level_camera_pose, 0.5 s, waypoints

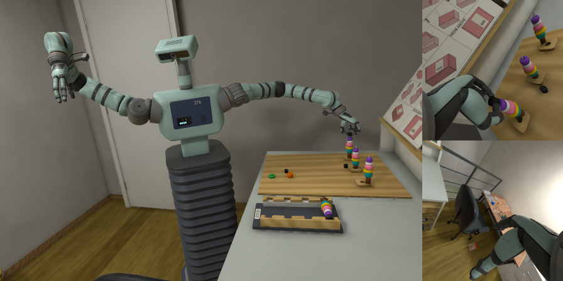R -482 52 866, 0 100 0, 19 0 -98, 81, tips 13 -10 103, 18 89 104, 3 90 105. L 624 426 1220, 0 100 0, -77 0 64, 7, tips 15 -25 90, 15 -52 92, 5 -37 53. Base. Camera 565, -4 29 96, 99 13 0
R380513466500600500519500402081t500500500i500500500m500500500 L656606555500600500423500564007t500500500i500500500m500500500 B500500500

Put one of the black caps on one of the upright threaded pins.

L656607555500600500423500564014t499505501i499493500m500501503
